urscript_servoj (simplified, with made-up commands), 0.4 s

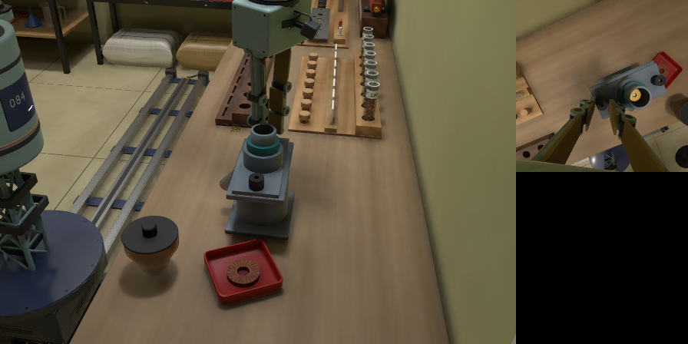R joints 17 44 93 0 43 -166, 829 -238 159, -1 0 -100, -51 -86 0, 34. Torso joints 164. Camera 940 -1075 637, -13 81 -57, 99 16 1
servoj([0.2884, 0.7636, 1.6268, -0.0055, 0.7559, -2.8959])
rq_move(206)
set_torso([0.164])

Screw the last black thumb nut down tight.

servoj([0.2884, 0.7649, 1.6269, -0.0057, 0.7545, -2.9289])
rq_move(255)
